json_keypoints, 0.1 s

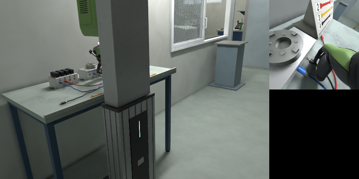R 566 -387 893, 17 29 -94, 10 -96 -28, 4, tips 19 33 107, 19 58 107, 7 45 63, -10 44 55. Base. Camera -802 718 1343, 64 -70 -32, -75 -66 -4
{"arm": {"points": [545.2, -422.3, 1006.0, 565.0, -376.2, 896.4, 567.4, -398.7, 889.9], "thumb": [18.9, 33.0, 106.6], "index": [19.0, 58.3, 107.4], "middle": [6.7, 44.8, 62.8], "ring": [-9.9, 43.7, 55.4]}, "base": [0.0, 0.0, 0.000]}

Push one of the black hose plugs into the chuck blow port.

{"arm": {"points": [549.8, -422.8, 1006.9, 569.6, -378.3, 896.8, 571.7, -398.0, 891.1], "thumb": [18.9, 36.4, 105.2], "index": [19.6, 54.0, 105.2], "ring": [-9.9, 43.7, 55.5]}}
